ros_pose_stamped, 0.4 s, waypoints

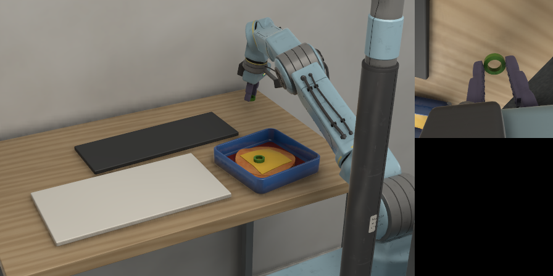R 777 -113 59, 14 10 -98, 55 -84 -1, 27. Camera -763 842 888, 78 -41 -47, -47 -88 -1
pose: {position: {x: 0.7772, y: -0.1130, z: 0.0586}, orientation: {x: -0.954, y: -0.286, z: -0.082, w: 0.030}}
gripper: {position: 0.0272}

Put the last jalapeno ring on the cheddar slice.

pose: {position: {x: 0.7623, y: -0.1077, z: 0.0792}, orientation: {x: -0.954, y: -0.286, z: -0.082, w: 0.029}}
gripper: {position: 0.0270}
